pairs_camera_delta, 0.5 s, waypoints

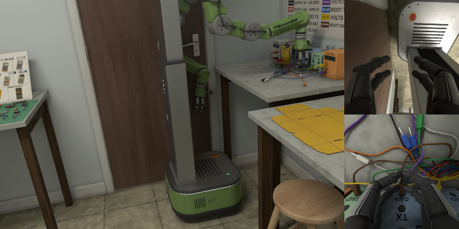R 715 -275 1721, 9 93 35, -22 -32 92, 0, tips 19 -3 146, 18 5 147, -18 10 146, -18 -11 146. L 168 -38 2077, -14 94 30, 19 33 -93, 50, tips 18 33 146, 18 -33 146, -18 -33 146, -18 33 146. Base. Camera 1305, -10 -93 -35

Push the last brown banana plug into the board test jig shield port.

R: position x=+16 y=-4 z=+1 rotation rx=+0.0 ry=+0.2 rz=-0.4 thumb thumb_x=+0 thumb_y=+29 thumb_z=-19 index index_x=+0 index_y=-41 index_z=-31 middle middle_x=+0 middle_y=-40 middle_z=-28 ring ring_x=+0 ring_y=+40 ring_z=-27 | L: position x=+0 y=+0 z=+0 rotation rx=+0.0 ry=+0.1 rz=-0.2 grip=+1 thumb thumb_x=+0 thumb_y=+0 thumb_z=+0 index index_x=+0 index_y=+0 index_z=+1 middle middle_x=+0 middle_y=+0 middle_z=+1 ring ring_x=+0 ring_y=+0 ring_z=+1 | base forward=+0 left=+0 turn_left=+0.0
